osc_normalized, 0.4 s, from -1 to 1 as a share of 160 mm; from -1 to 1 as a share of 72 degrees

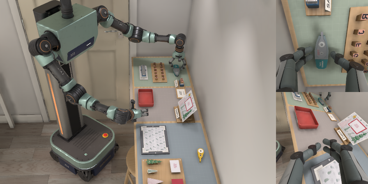R 584 12 868, 6 84 -53, 88 20 43, 4, tips 0 -11 145, 12 10 146, -12 10 146. L 503 572 832, 0 0 -100, -85 -52 0, 46, tips 0 31 145, 12 -33 146, -12 -33 146. Base. Camera 1245 -1026 2111, -42 62 -66, 82 57 1

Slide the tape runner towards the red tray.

[0.000, 0.000, 0.000, 0.000, 0.000, 0.000, 0.93, 0.000, 0.000, 0.000, 0.000, 0.000, 0.000, 0.000, 0.000, 0.000, -0.042, 0.076, -0.138, -0.001, 0.001, 0.018, 0.08, 0.000, 0.023, -0.002, 0.000, -0.014, -0.001, 0.000, -0.014, -0.001, 0.000, 0.000, 0.000]
